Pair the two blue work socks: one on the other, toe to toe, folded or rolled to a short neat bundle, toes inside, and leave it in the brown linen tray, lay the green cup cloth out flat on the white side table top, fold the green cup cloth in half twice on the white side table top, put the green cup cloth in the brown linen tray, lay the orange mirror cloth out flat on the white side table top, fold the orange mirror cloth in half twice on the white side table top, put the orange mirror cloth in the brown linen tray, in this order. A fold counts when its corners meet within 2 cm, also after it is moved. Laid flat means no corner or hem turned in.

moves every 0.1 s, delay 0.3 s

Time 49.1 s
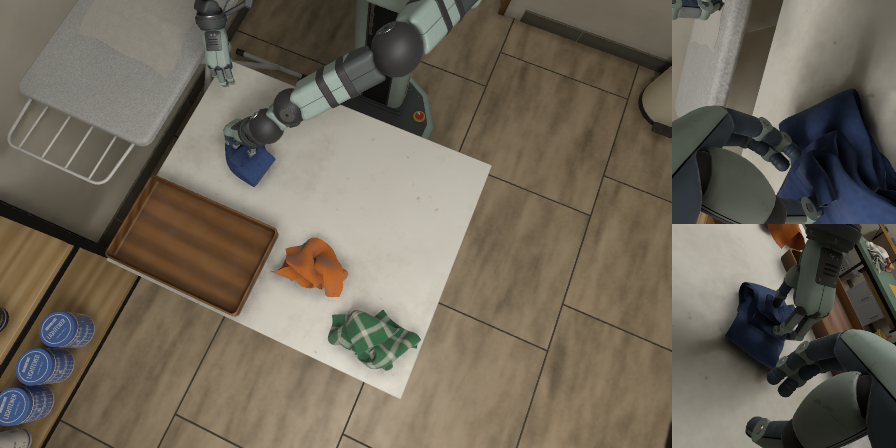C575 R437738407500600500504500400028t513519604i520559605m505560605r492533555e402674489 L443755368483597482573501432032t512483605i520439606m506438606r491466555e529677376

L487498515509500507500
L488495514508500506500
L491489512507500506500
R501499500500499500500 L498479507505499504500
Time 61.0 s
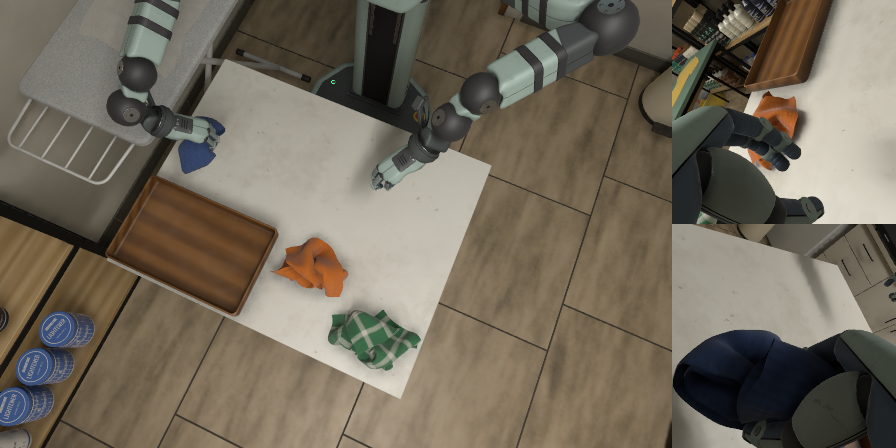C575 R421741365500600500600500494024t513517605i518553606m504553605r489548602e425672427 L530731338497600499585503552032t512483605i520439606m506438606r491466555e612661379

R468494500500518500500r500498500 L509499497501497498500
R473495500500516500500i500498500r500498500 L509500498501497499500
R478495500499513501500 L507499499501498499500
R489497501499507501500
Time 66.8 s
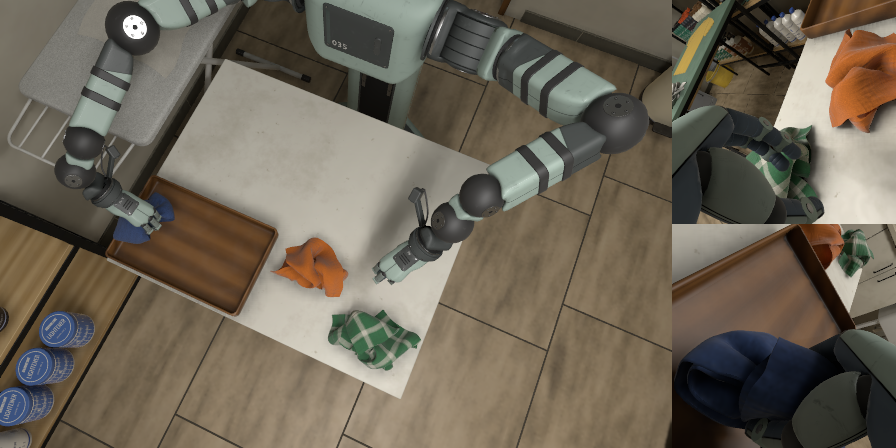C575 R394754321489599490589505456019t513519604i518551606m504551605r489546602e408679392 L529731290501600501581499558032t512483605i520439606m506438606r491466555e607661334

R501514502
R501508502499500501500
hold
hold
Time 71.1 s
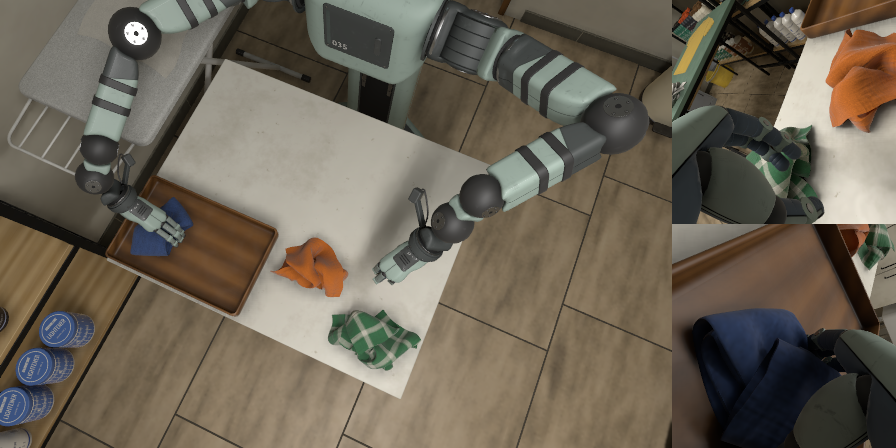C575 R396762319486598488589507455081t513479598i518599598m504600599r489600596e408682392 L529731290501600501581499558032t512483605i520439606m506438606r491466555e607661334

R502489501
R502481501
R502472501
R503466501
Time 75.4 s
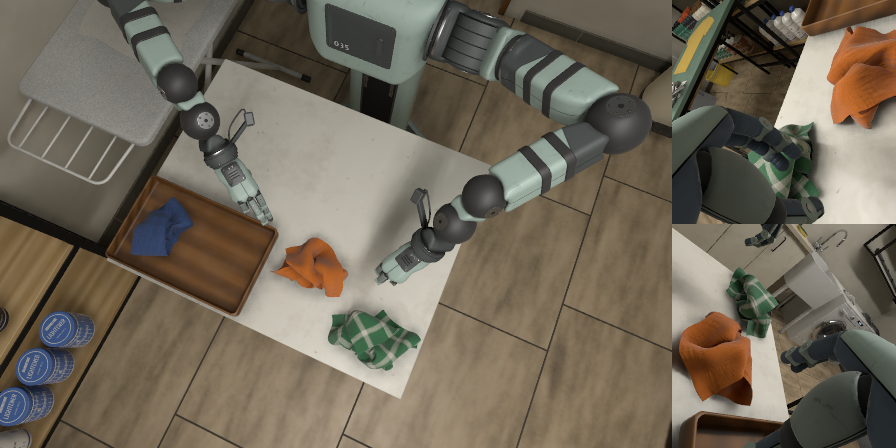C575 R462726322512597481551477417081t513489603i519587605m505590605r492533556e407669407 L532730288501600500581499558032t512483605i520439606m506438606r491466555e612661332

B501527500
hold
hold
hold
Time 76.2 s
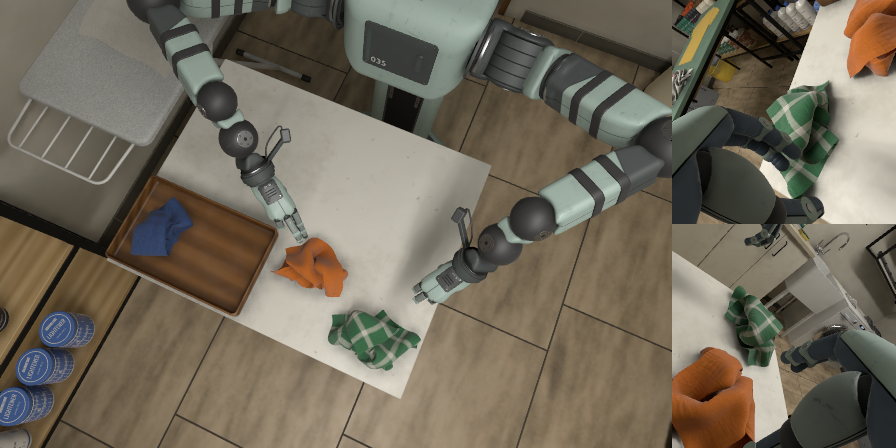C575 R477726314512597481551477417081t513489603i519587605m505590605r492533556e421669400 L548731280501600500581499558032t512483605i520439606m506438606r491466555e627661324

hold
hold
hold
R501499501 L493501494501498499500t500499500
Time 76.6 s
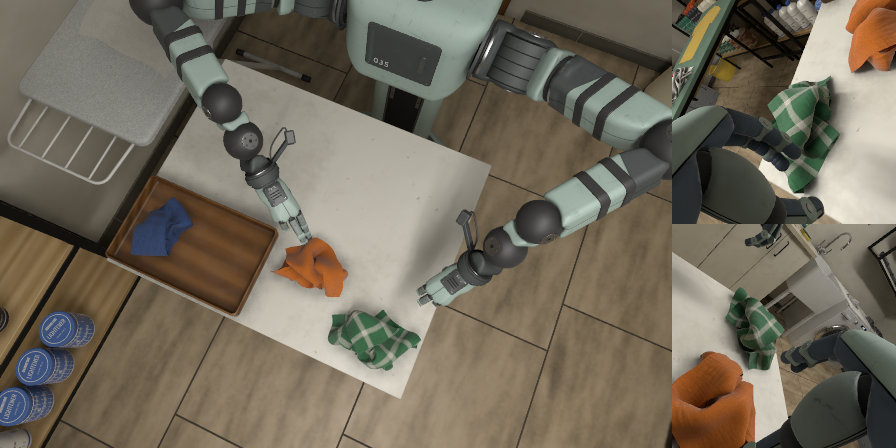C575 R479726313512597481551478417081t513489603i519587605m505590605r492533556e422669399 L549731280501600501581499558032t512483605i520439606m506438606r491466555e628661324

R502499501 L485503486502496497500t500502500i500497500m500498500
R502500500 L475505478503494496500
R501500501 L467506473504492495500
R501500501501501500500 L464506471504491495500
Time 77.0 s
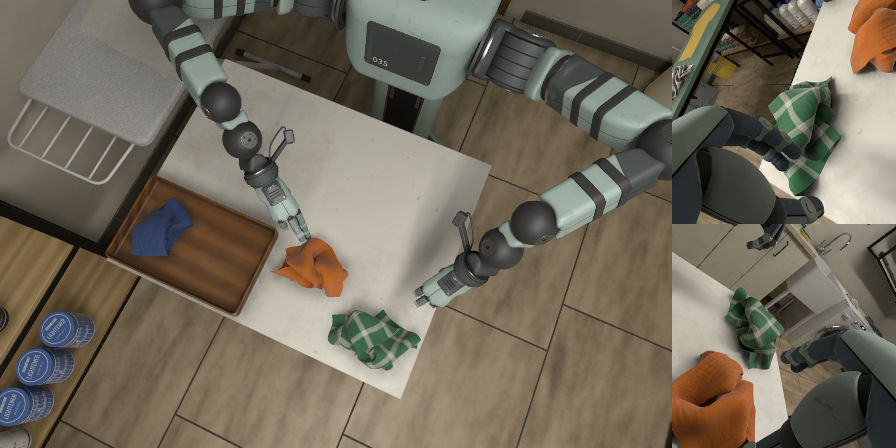C575 R480726314512597481551478417081t513489603i519587605m505590605r492533556e422669399 L547732277502600502579497561033t512483605i520438606m506438606r491466555e622659321

R502499501 L464506470504491495500
R504498501 L464506469505491495500
L464507469505491495500
R503499501500501501500 L466506470504491495500
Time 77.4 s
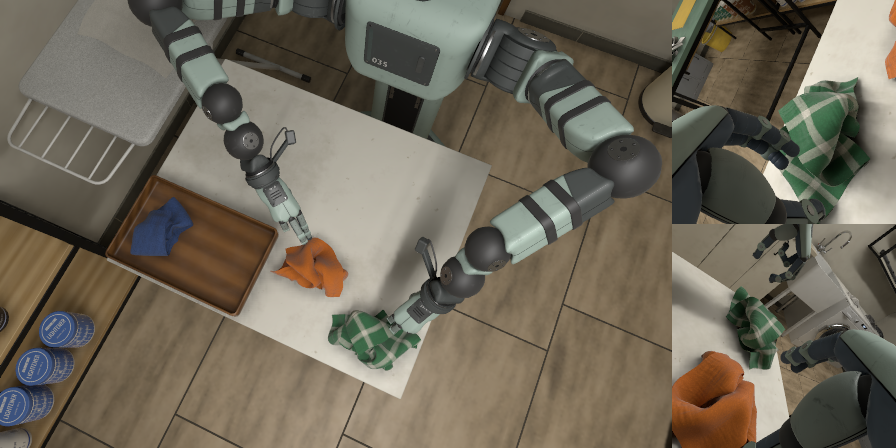C575 R480726313511598482551479416081t513489603i519587605m505590605r492533556e422668398 L532734265509599509571487569036t512485605i520436606m506436606r491466555e599657313

L470506473504492496500
R503499501 L477504479503494497500
L484501486501496498500
L493499493500498499500
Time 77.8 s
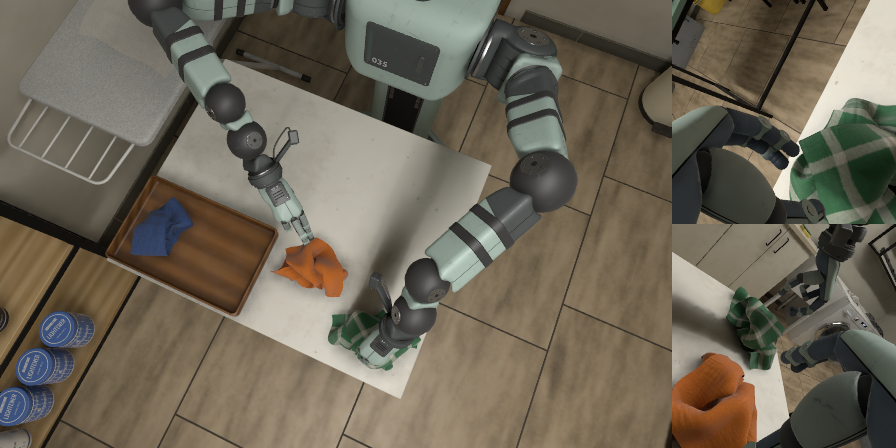C575 R481726313510598482550479416081t513489603i519587605m505590605r492533556e423668398 L518737252515597519561476576036t512485605i520436606m506436606r491466555e571663311

hold
hold
hold
hold
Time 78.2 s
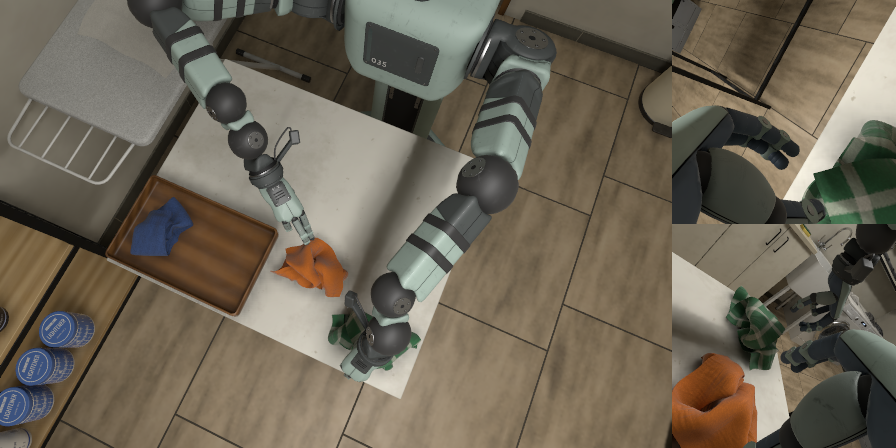C575 R481726313511598482550479416081t513489603i519587605m505590605r492533556e423667397 L513738248516596521557473578036t512485605i520436606m506436606r491466555e560669313

R501500501 L501499501
L502505502
L503516504
L504522504500499501500
L504521503
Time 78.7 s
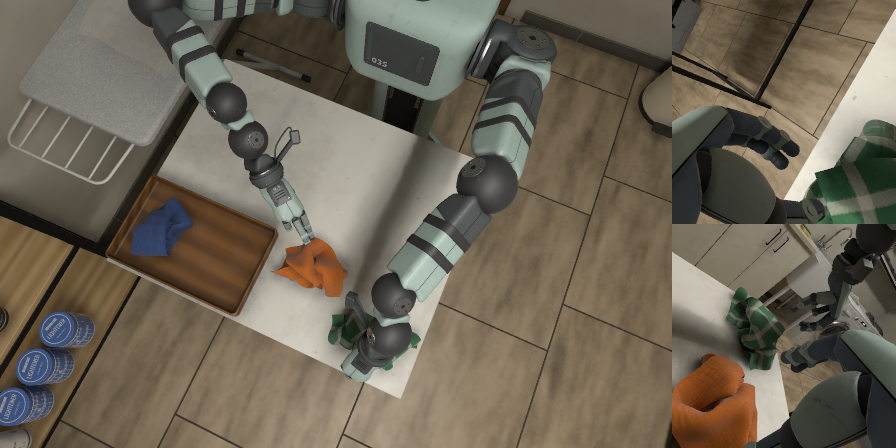C575 R481726314511598482550479416081t513489603i519587605m505590605r492533556e423667397 L513739248516597521557474578036t512485605i520436606m506436606r491466555e560669313

L503519502
L502516502
L501511502
hold
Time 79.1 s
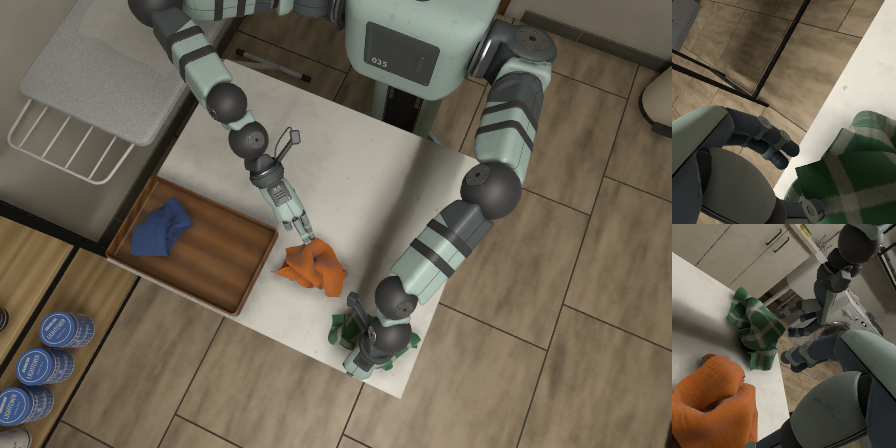C575 R481726313510598482550479416081t513489603i519587605m505590605r492533556e423667397 L514748249515597521557474578036t512485605i520436606m506436606r491466555e562673311

hold
hold
hold
hold
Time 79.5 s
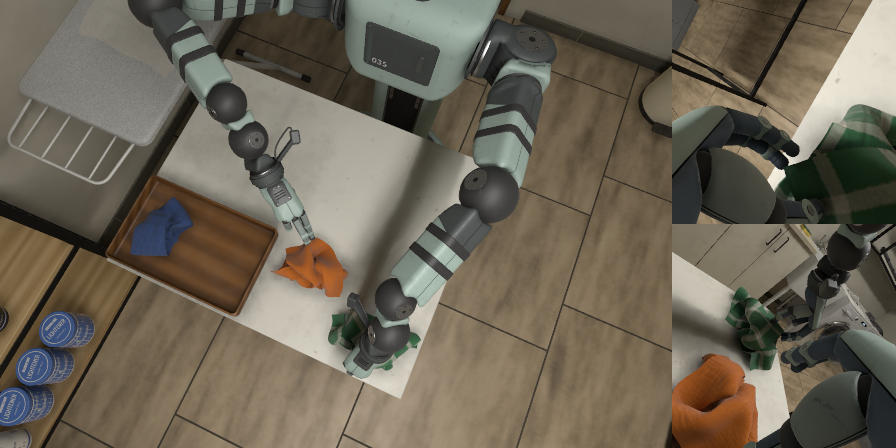C575 R481726314510598482550479416081t513489603i519587605m505590605r492533556e423667397 L514751249515597521557474578036t512485605i520436606m506436606r491466555e562675311

L502499501
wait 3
Lt501495500i500505500m500504500
Lt501494500i500507500m500506500
Lt500494500i500507500
Lt500495500i500507500m500506500
Lt500495500i500507500m500506500
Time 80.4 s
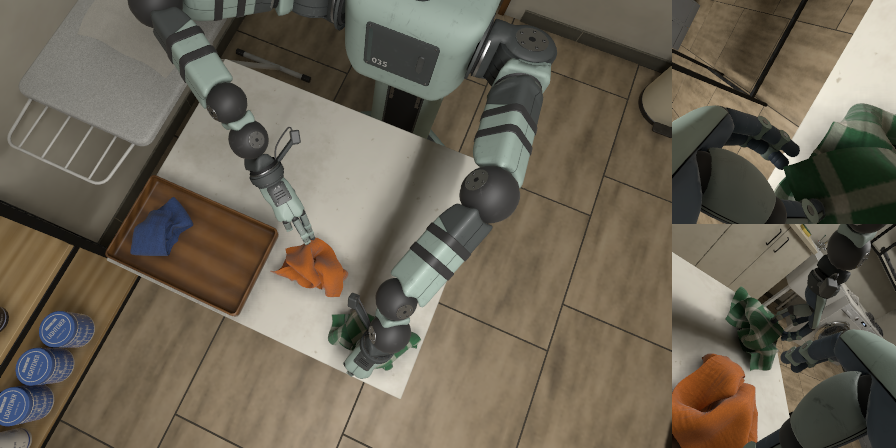C575 R481726313510598482550479416081t513489603i519587605m505590605r492533556e423667397 L514751249515597521557474578032t512483605i520439606m506438606r491466555e562675311

Lt500495500i500507500m500506500
Lt500496500i499508500m500506500
Lt500495500i499508500m500506500
Lt500495500i500508499m500506500
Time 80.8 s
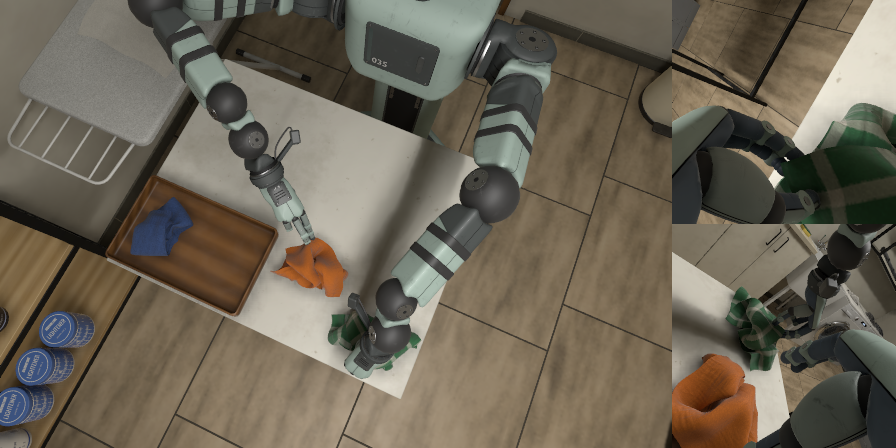C575 R481726313510598482550479416081t513489603i519587605m505590605r492533556e423667397 L514751249515597521557474578017t513476605i520447606m506446606r491466555e562675311

Lt500495500i500509498m500506500
Lt500494500m500506500
Lt500494500m500507500
Lt500492499m500507499
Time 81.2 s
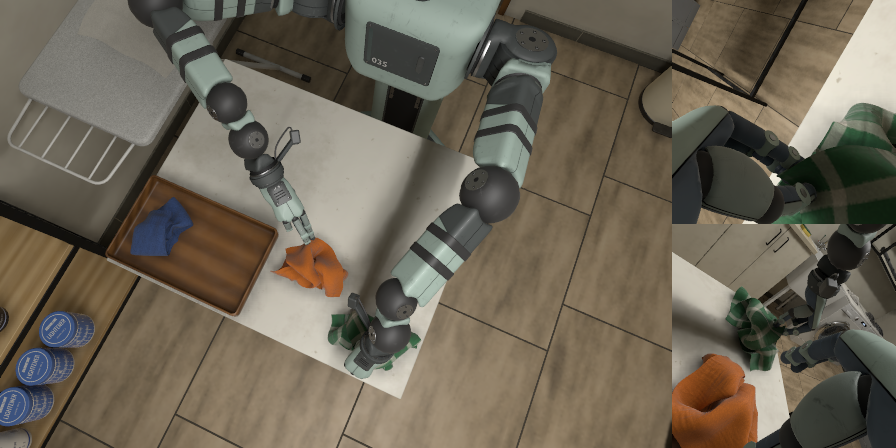C575 R481726313510598482550479416081t513489603i519587605m505590605r492533556e423667397 L514751249515597521557474578004t513471605i520457606m506453606r491466555e562675311

Lt500492498i498504499m499504498
Lt501485495i497507497m499507496r500500499
Lt502480493i496509496m498509495r500500497
Lt502479492i497509496
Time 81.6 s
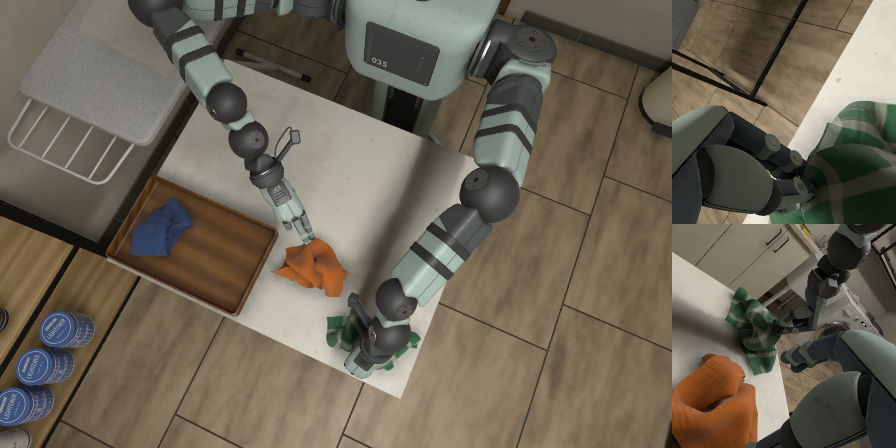C575 R481726313510598482550479416081t513489603i519587605m505590605r492533556e423667397 L514751249515597521557474578000t512470606i521459605m506458607r491466555e562675311

Lm499509495
Lr500500498
Lr500500498
Li496506497r500500498
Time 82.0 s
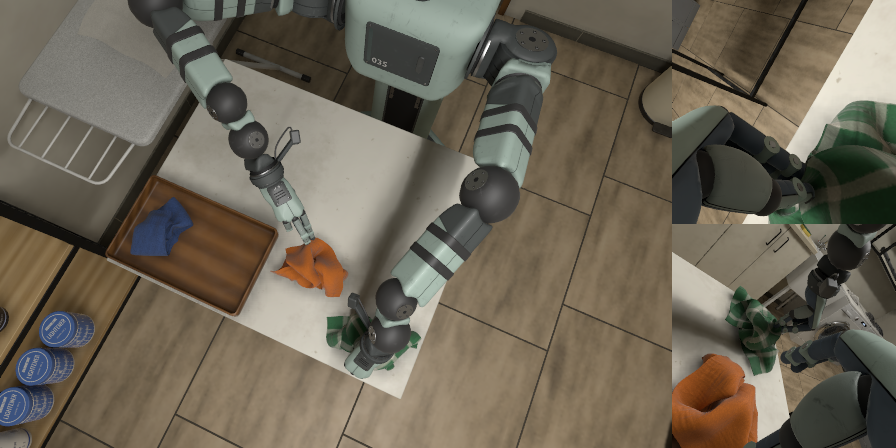C575 R481726314510598482550479416081t513489603i519587605m505590605r492533556e423667397 L514751249515597521557474578000t511471606i520461604m504458606r491466553e562675311

Lr500500498
Lr500499498
Lr500499498
Lr500499498
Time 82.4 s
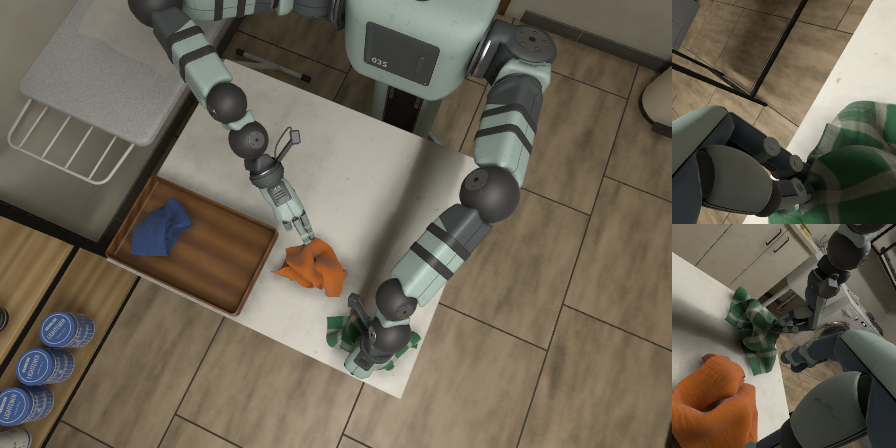C575 R481726314510598482550479416081t513489603i519587605m505590605r492533556e423667397 L514751249515597521557474578000t511470606i521461605m506459606r491466550e562675311

hold
Lr500499499
Lr500499499
hold
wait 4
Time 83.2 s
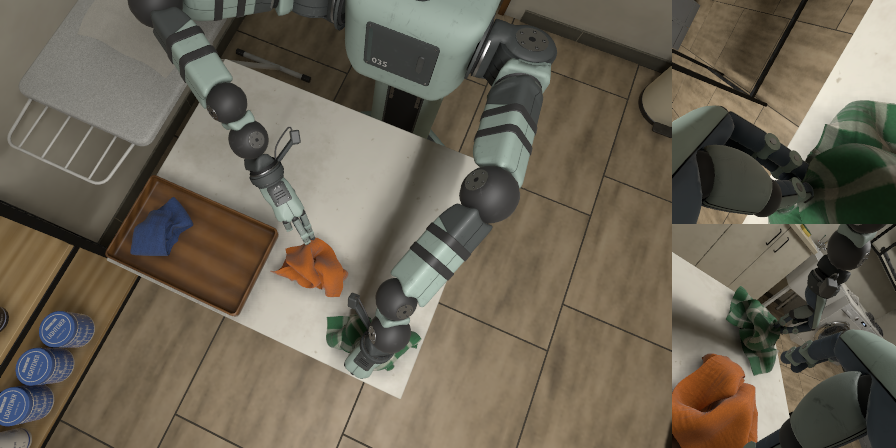C575 R481726314510598482550479416081t513489603i519587605m505590605r492533556e423667397 L514751249515597521557474578000t511470606i520460605m506459606r491464547e562675311

hold
R506503491501499501500t500503501i501500500m500499500 L505491504497500502500
R510506480501499503500t500506501i501496500m500495500 L509483507494500504500e530484495
R515509472502498504500t500509501i500493500m500492500 L513476508492500506500
R517510470502498504500t500510500i500492499m500490500 L514475509492500506500
R516511470502498504500t500511500i500494499m500490500 L511474509492500506500
R515512470501498505500t500511500i500494499m500489500 L509477509493500506500
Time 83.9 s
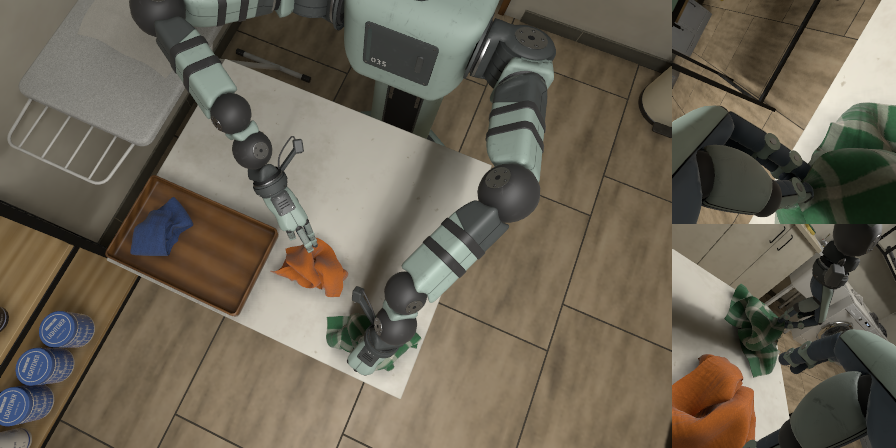C575 R484729306508598484552482417075t513495605i520582607m505585605r492533556e427667389 L517745251510598514558483580000t511470606i520460605m506459606r491464547e574668309

R514512470501498505500t500511500i500492500m500489500 L507482507494500505500
R514513470501498504500t500511500i500490500m500489500 L506486506496500504500
R514515470501498504500t500505500i500489500m500490500 L505490504497500502500
R514516471501499504500t500503500i500495500m500495500 L503494503498500501500
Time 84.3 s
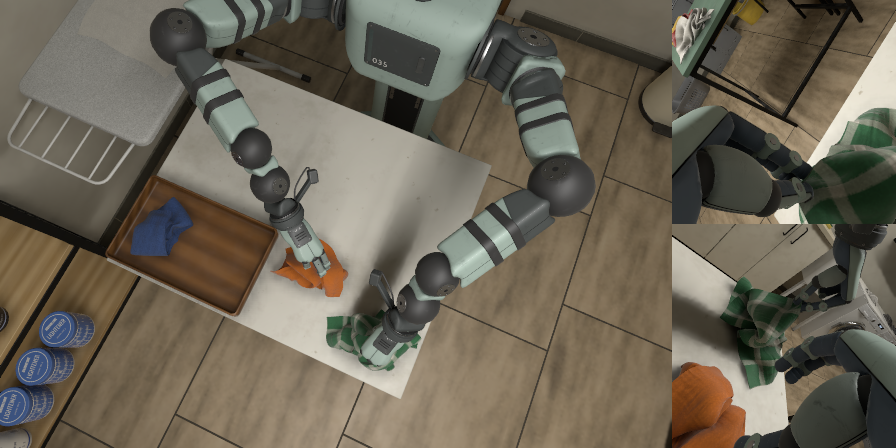C575 R490734293502599487556488418051t513508605i520572605m505572605r492533556e437667374 L521736253502600503559496581000t511470606i520460605m506459606r491464547e587661310

R514516471501499504500t500503500i500495500m500496500 L501497502
R514515471501498505500
R514516472502498505500t500502500i500498500r500501499
R514516473502498504500t500507499i500496499m500496499r500500498
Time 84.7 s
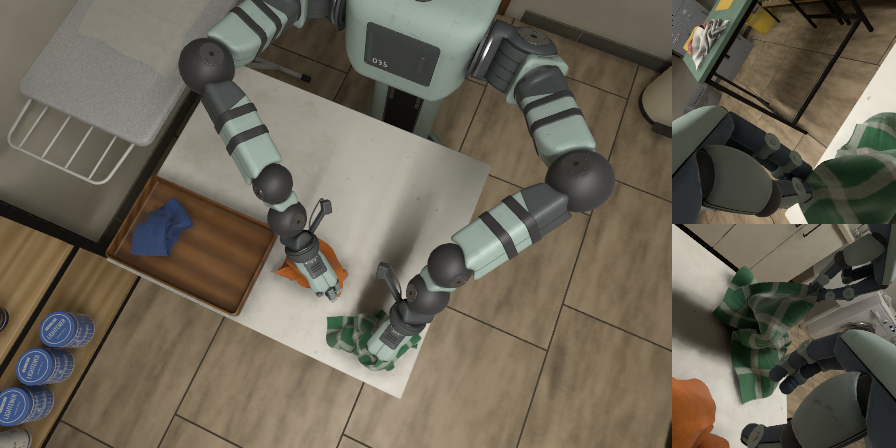C575 R496740280496599489558493419036t513515605i520563605m505563605r492533556e450671363 L522733254500600500559500581000t511470606i520460605m506459606r491464547e591660311

R511513477501498503500t499500500i501500500m500499500r500500499
R509510482500499503500t499500500i500501500m500501500 L500499502
R504505491t500498500r500500501
hold
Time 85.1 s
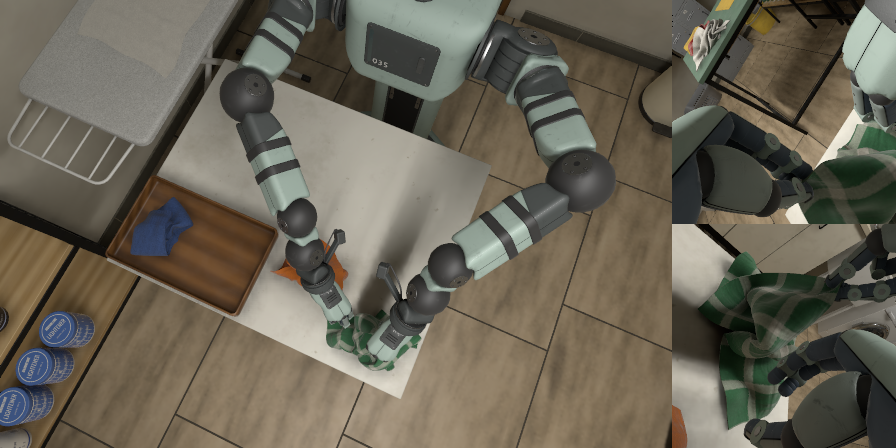C575 R502747268491599492561499421027t513519604i520559605m505559605r492533555e467677354 L522733254500600500559500581000t511470606i520460605m506459606r491464547e591660311

hold
hold
hold
hold
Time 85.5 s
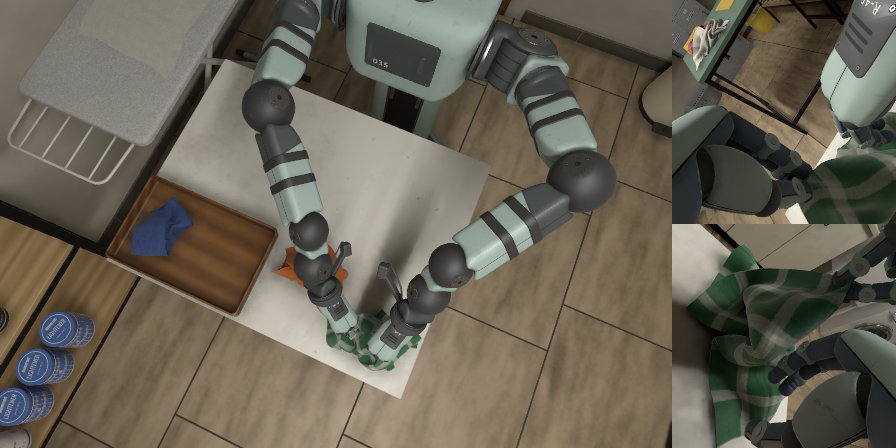C575 R503749266489599492561500421031t513518604i520561605m505561605r492533556e472679352 L522733254500600500559500581000t511470606i520460605m506459606r491464547e591660311

hold
L499500501
hold
L499499502
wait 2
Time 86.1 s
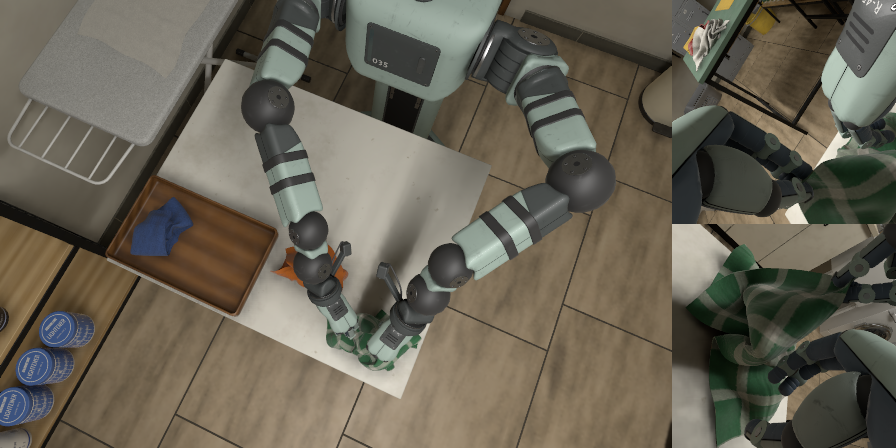C575 R503749266489599492561500421031t513517604i520561605m505561605r492533556e471679352 L522733254500600500559500581000t511470606i520460605m506459606r491464547e590660311

R497510499
R494520496
R493526495
R494524495499499499500
R496520497
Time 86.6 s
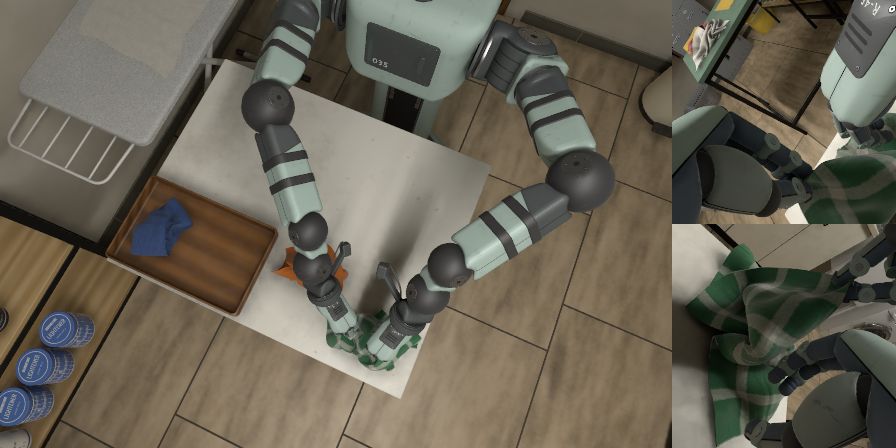C575 R502752265489599492561500421031t513517604i520561605m505561605r492533556e473682351 L522733254500600500559500581000t511470606i520460605m506459606r491464547e590660311

R497514500499500500500
R499510502
R499509502
R499507503
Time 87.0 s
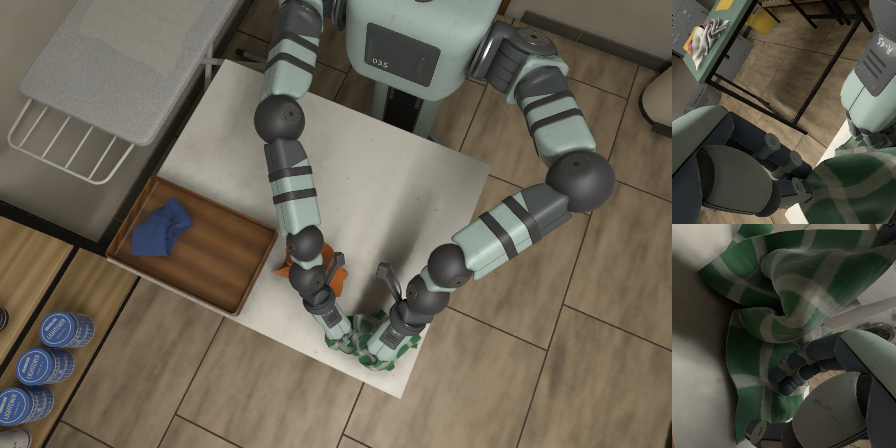C575 R500761262490599491562499421031t513517604i520561605m505561605r492533556e476690351 L522733254500600500559500581000t511470606i520460605m506459606r491464547e590660311

hold
R498507503
Ri501502501
hold
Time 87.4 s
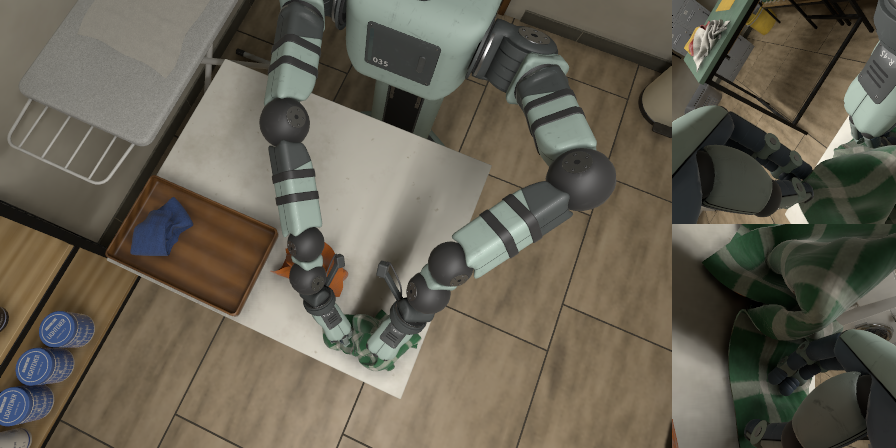C575 R500762262490599489561498421031t513517604i519560605m505561605r492533556e477692351 L522733255500600500559500581000t511470606i520460605m506459606r491464547e590660311

hold
R498506504500500500500i501503501
R498504505499500499500i501504502
hold
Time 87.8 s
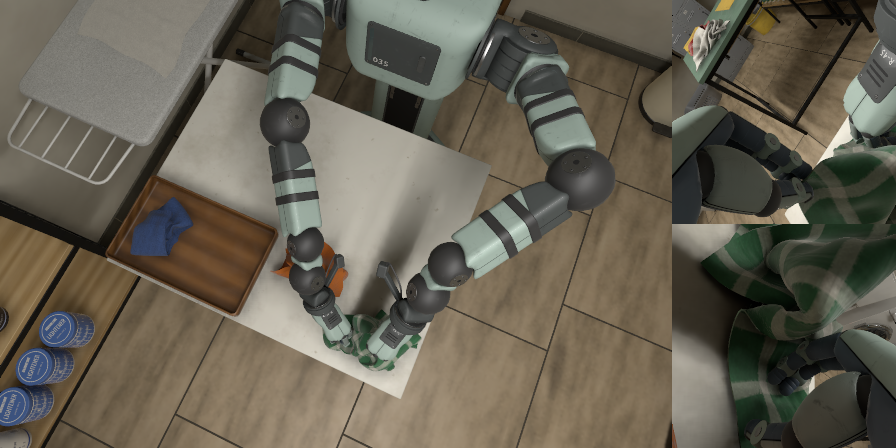C575 R500762261490599489562497421030t513518604i520559604m505561605r492533556e477692351 L522733254500600500559500581000t511470606i520460605m506459606r491464547e590660311

hold
hold
hold
Rt500501500i500498500m500499500
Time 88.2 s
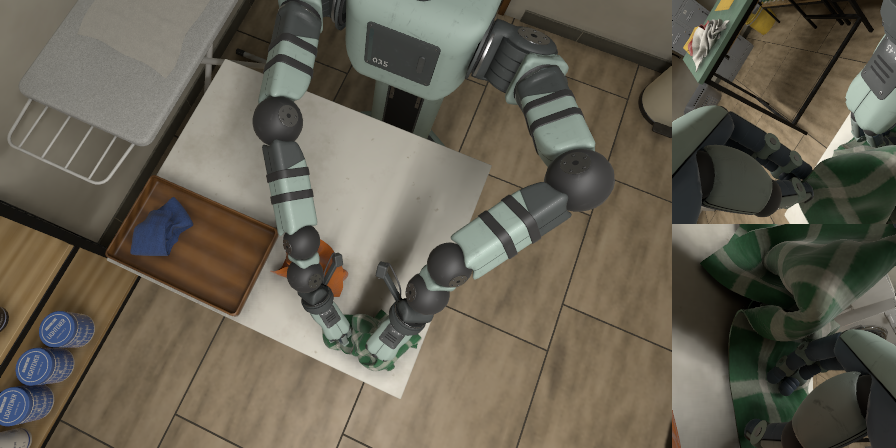C575 R500762262492599487562495421031t513518604i520561606m505561605r492533556e474691351 L522733254500600500559500581000t511470606i520460605m506459606r491464547e590660311

Rt500504500i500493499m500495500
R499504503
Rt500504500i500496500m500495500
Rt500503500i499500500m500495500
Rt500503500m500495500
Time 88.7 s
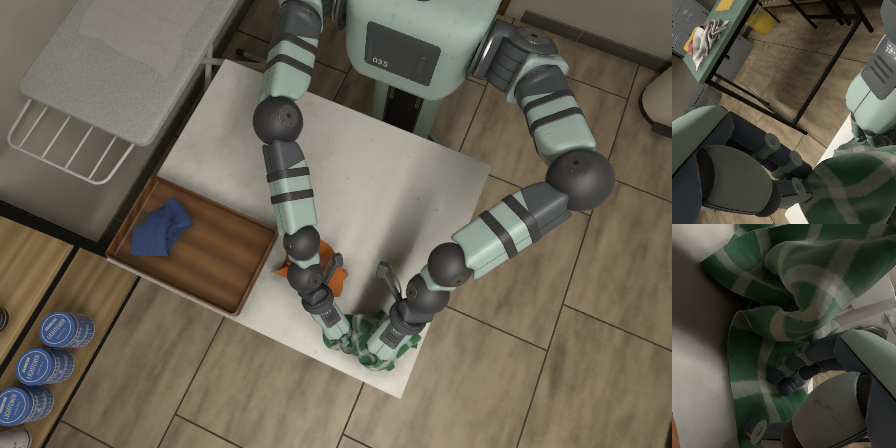C575 R500762262492599487562495421026t513520604i520558606m505559605r492533556e474691351 L522733254500600500559500581000t511470606i520460605m506459606r491464547e590660311

Rt500503500i500501500m500495500
Rt500503500m500495500
Rt500504500m500495500
Rm500495500
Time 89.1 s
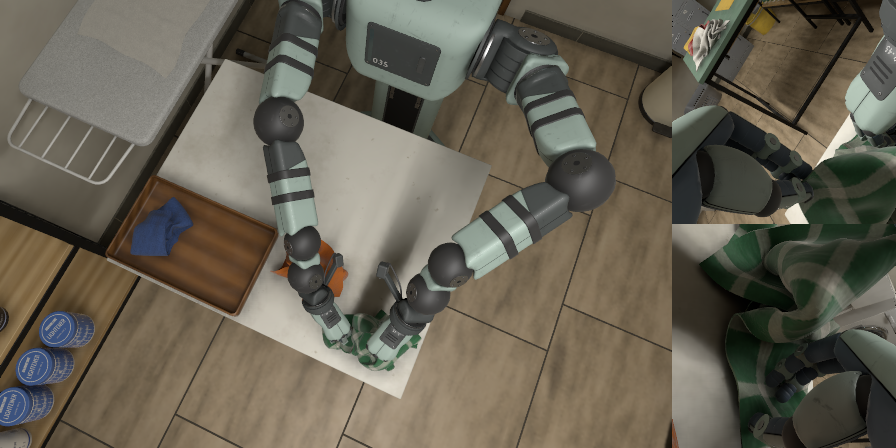C575 R500762262492599488562495421019t513523604i520557605m505553605r492533556e474691351 L522733254500600500559500581000t511470606i520460605m506459606r491464547e590660311

Rt500504500m500495500
Rt500504500m500495500
Rm500495500
Rt500504500m500495500
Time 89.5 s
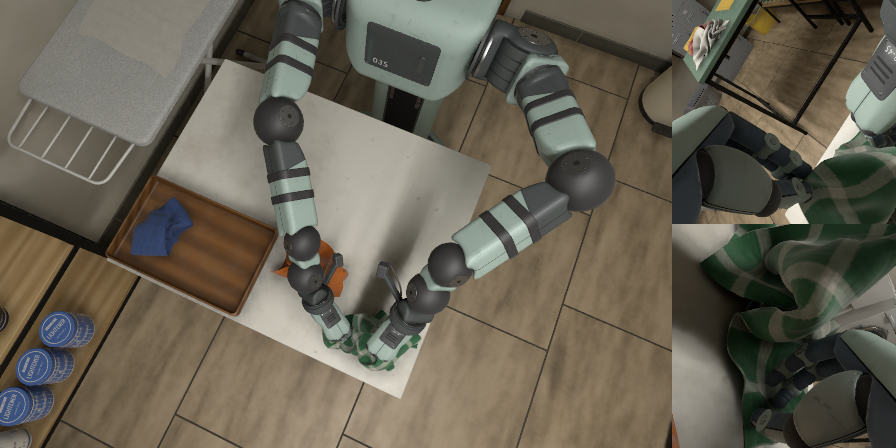C575 R500762262492599488562495421012t513527604i520557605m505547605r492533556e475691351 L522733254500600500559500581000t511470606i520460605m506459606r491464547e590660311

Rt499504500m500495499
hold
Rt500506500m500496499
hold
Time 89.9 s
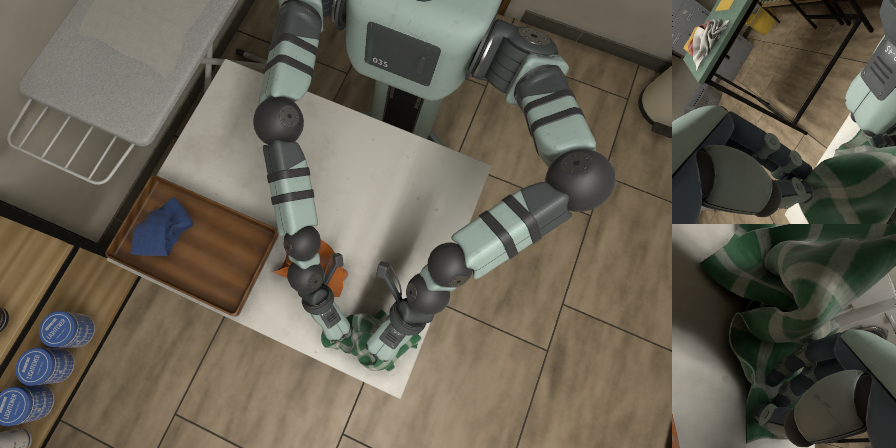C575 R500762262492599488562495421007t513530605i520557605m506541606r492533556e474691351 L522733254500600500559500581000t511470606i520460605m506459606r491464547e590660311

Rm499497498
Rt500512496i499495499m498492496r500500499
Rt501519492i499491498m498488493r500500497
Rt502524489i499488497m498485492
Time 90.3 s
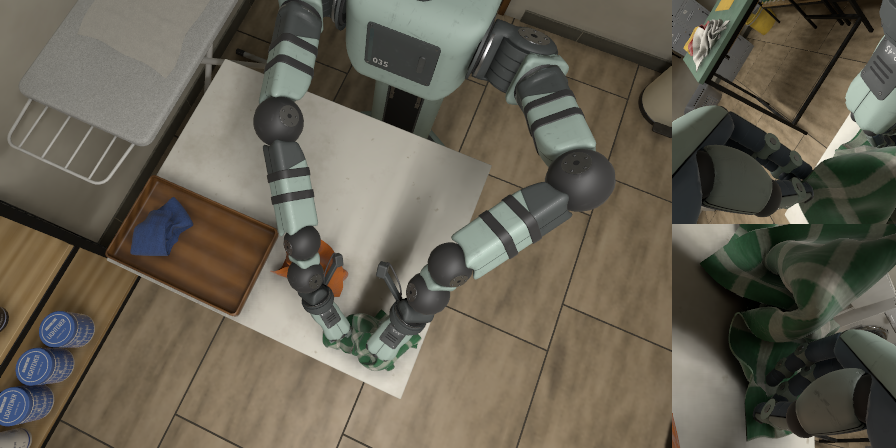C575 R500762262492599488562495421006t513532606i520558605m506542607r492533556e475691351 L522733254500600500559500581000t511470606i520460605m506459606r491464547e590660311

hold
Rm499485492r500500498
Rr500500498
Rr500500498
Rr500500498
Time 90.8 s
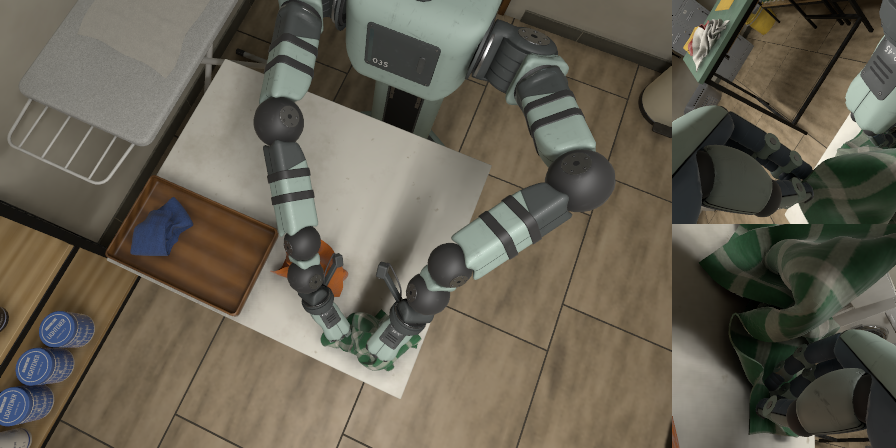C575 R500762262491599488562495421000t514535605i520552604m505542607r492534552e475691351 L522733254500600500559500581000t511470606i520460605m506459606r491464547e590660311

Rr500500498
Rr500500498
Rr500501498
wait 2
Rr500501499
hold
Rr500501499
hold
Rr500501500
hold
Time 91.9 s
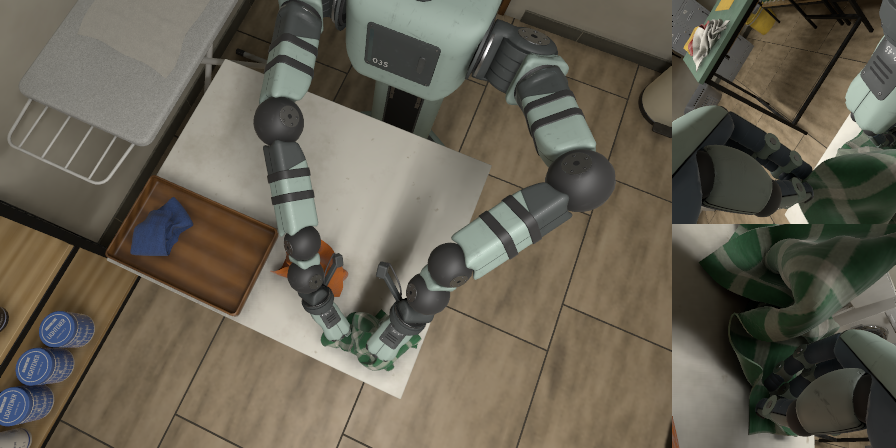C575 R500762262491599488562496421000t514535605i520552604m505542607r492536547e475691351 L522733254500600500559500581000t511470606i520460605m506459606r491464547e590660311

hold
R499501504
R499498504
R499494504
R500489505
R500480507e491489503
R500473508
R499473508
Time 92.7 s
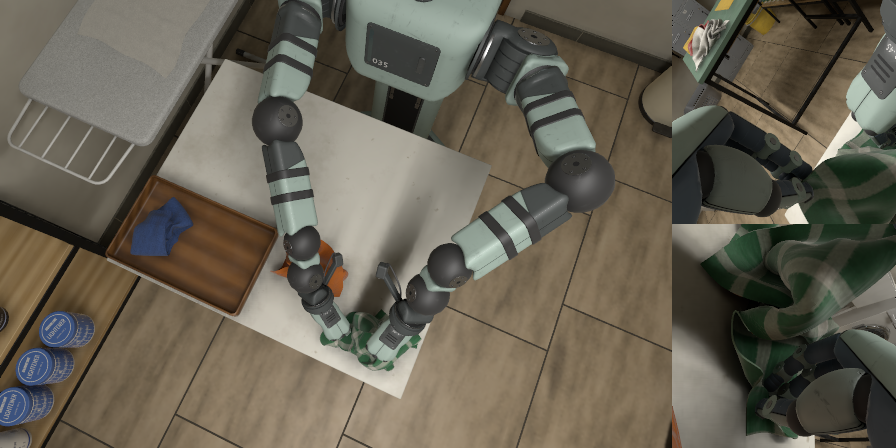C575 R500761262491599488562496421000t514534605i520552604m505542607r492536547e473689351 L522733254500600500559500581000t511470606i520460605m506459606r491464547e590660311

R500479507
R500488505
hold
R500499502
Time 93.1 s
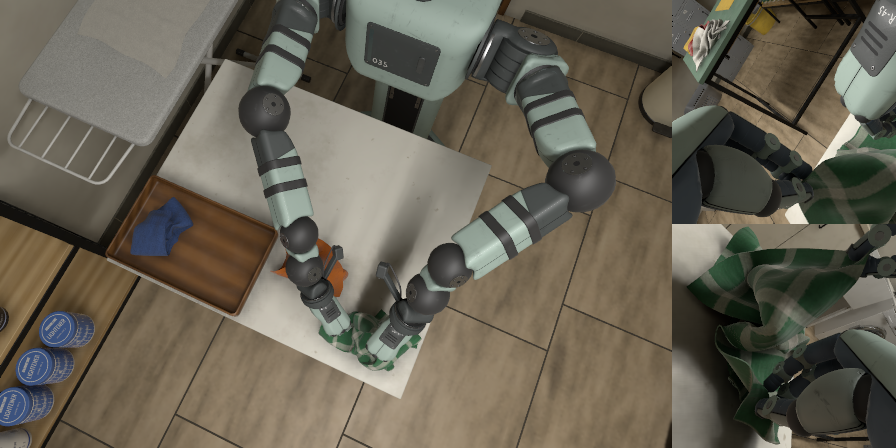C575 R500751265491599488561496421000t514534605i520552604m505542607r492536547e468681353 L522733254500600500559500581000t511470606i520460605m506459606r491464547e590660311

hold
hold
hold
R499488503501503498500 L501492502501500501500
R498475504503507497500 L503484502502500501500
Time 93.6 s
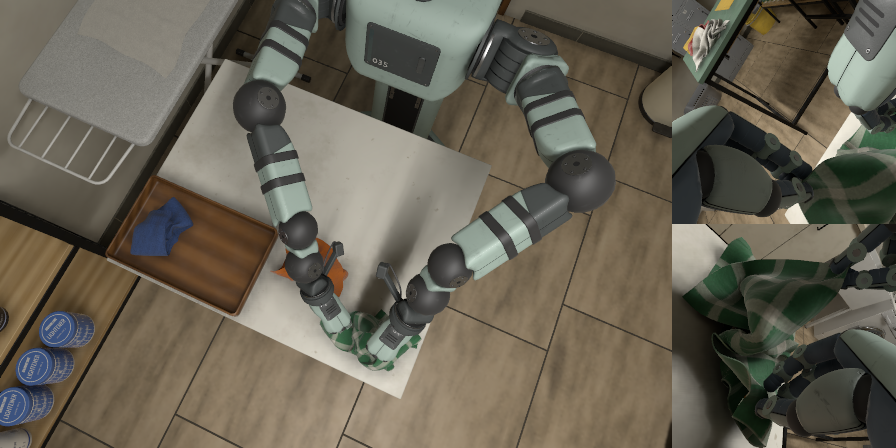C575 R500750265491599489562496421000t514534605i520552604m505542607r492536547e468681353 L522733254500600500559500581000t511470606i520460605m506459606r491464547e590660311

R496461506504510496500 L505474503504500501500
R495453509505512495500 L506467505505500501500
R492448510505512494500 L505462505505499502500
R491447510505511494500 L503461506505499502500e500488506
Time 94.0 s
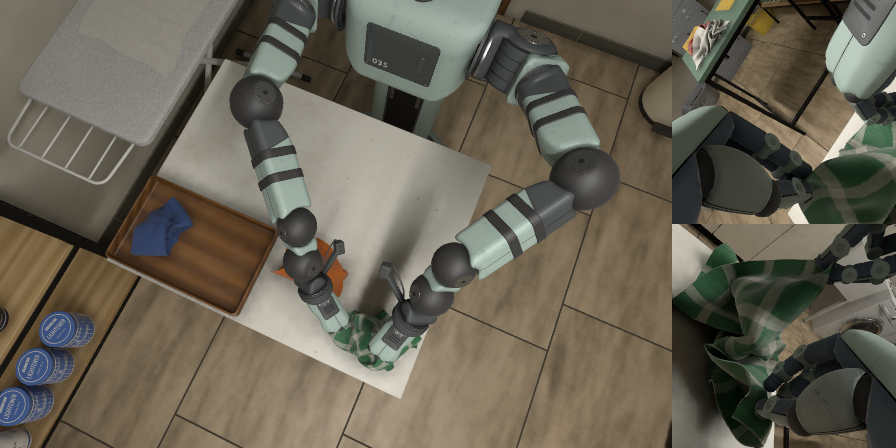C575 R500741266494600493554497416000t514534605i520552604m505542607r492536547e466675354 L523728255499600504559498581000t511470606i520460605m506459606r491464547e592657312

R489448511504510495500 L501459506505499501500e497488506
R487449512503509496500e495479510 L500458507504500501500
R485450513502507496500e495479511 L498457508503500501500
R484449513501506496500e497478512 L497456508503500501500
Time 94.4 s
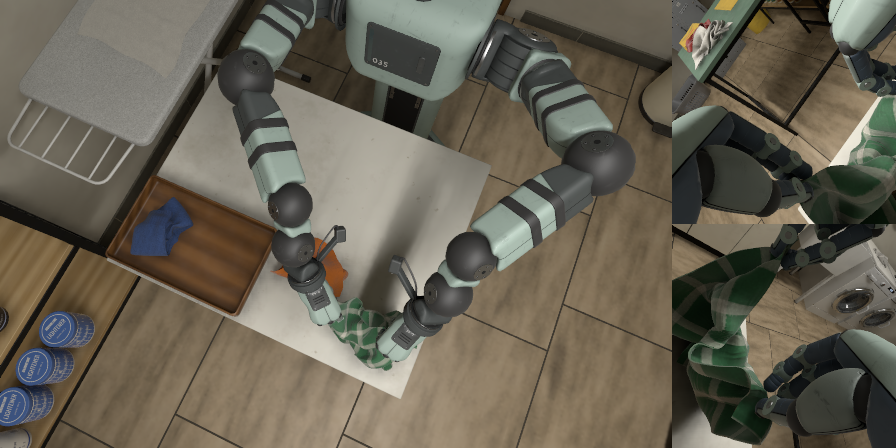C575 R496719270502600500540499408000t514535605i520552604m505542607r492536547e464662358 L525712257496599511558493581000t511470606i520460605m506459606r491464547e593651315

R484449514501506497500 L496455508503499500500
R485450514501506497500 L497456508503500500500
R485450514501506497500 L497455508502500501500
R484450513501506497500 L498455508502500501500
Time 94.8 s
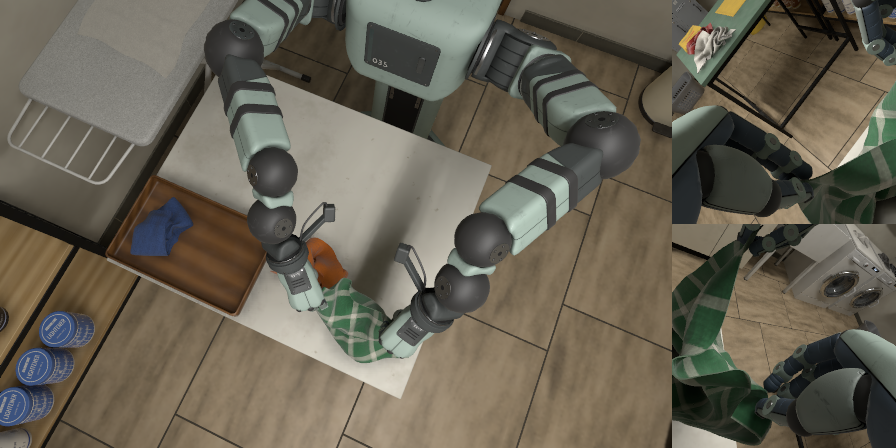C575 R490698275507600501530499405000t514535605i520551604m505542607r492536547e462652364 L524693259494599516558490581000t511470606i520460605m506459606r491464547e590644320

R485451513501506497500 L498456508503499501500
R484451515501506497500 L497457509503499501500
R484453519501507497500 L496458514503500501500
R483457525502508496500 L496462520503500501500
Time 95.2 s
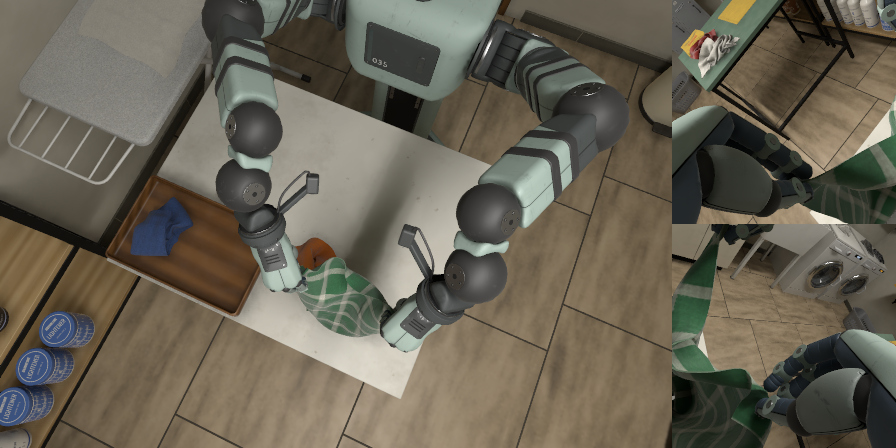C575 R484677280512599502522499402000t514535605i520551604m505542607r492536547e465643369 L523675262493598520558488581000t511470606i520460605m506459606r491464547e582636326

R482466535504509496500 L494470530504500501500
R481478544505509496500 L494481539504499501500
R482491550506509496500e467486538 L493493545505499501500
R483500553507509495500e463488544 L493501548505499501500
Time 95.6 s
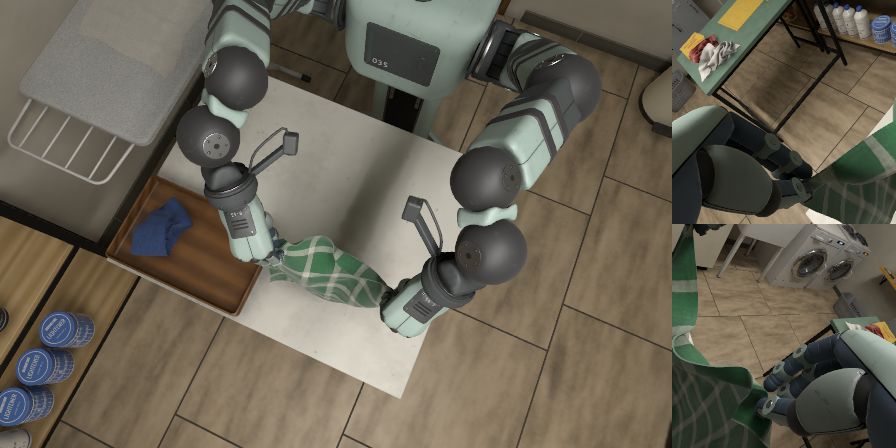C575 R477659290518598503510501401000t514535605i520551604m505542607r492536547e467634376 L521659270491597524558485580000t511470606i520460605m506459606r491464547e573631333

R485505552508509495500e467492544 L493505549505500501500
R486507551508509495500e471497541 L494506549504500501500
R487507551507509495500e474501539 L494507548504500501500
R486506551507509495500e479503540 L494507548505500501500e519501502
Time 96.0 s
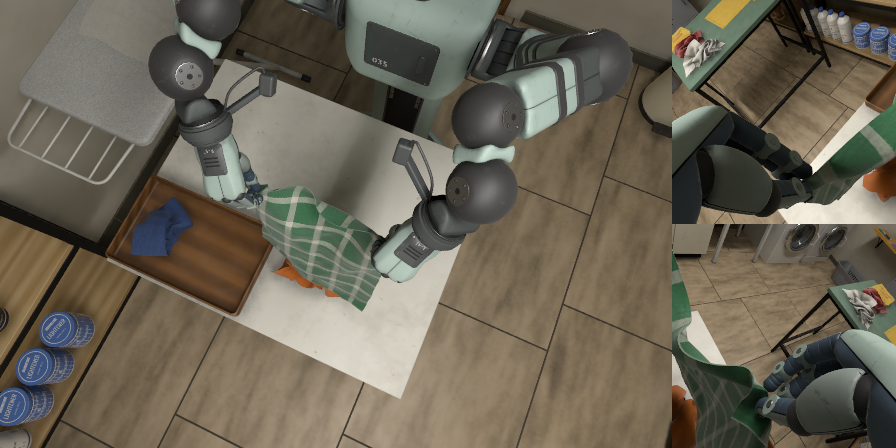C575 R470658311525596509497510401000t514535605i520551604m505542607r492536547e453629395 L517658290489595531557481580000t511470606i520460605m506459606r491464547e585627336

R486506549506508495500e482504538 L494506546505499501500
R487506547506508496500e485504536 L494505544504499501500
R491504537505507497500e491503529 L496504534503500501500
R494503524503505498500e496502519 L497503523503500501500
